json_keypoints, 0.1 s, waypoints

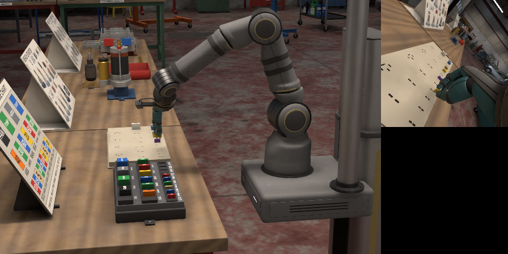R 414 -178 62, 1 -8 -100, 2 -100 8, 0, tips 13 32 104, 21 45 105, 7 44 105. Base. Camera 534 1672 628, -11 -95 -29, -99 12 -1
{"arm": {"points": [413.7, -169.1, 181.4, 414.3, -168.3, 61.0, 414.7, -188.3, 62.5], "thumb": [13.5, 31.9, 103.9], "index": [20.7, 45.2, 105.2], "middle": [6.9, 44.0, 105.1]}, "base": [0.0, 0.0, 0.000]}

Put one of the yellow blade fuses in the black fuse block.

{"arm": {"points": [415.3, -73.0, 190.9, 415.3, -71.9, 70.5, 415.3, -91.8, 71.9], "thumb": [14.5, 48.1, 97.6], "index": [18.4, 38.2, 102.6], "middle": [4.5, 35.4, 100.7]}, "base": [0.3, 1.1, -0.001]}
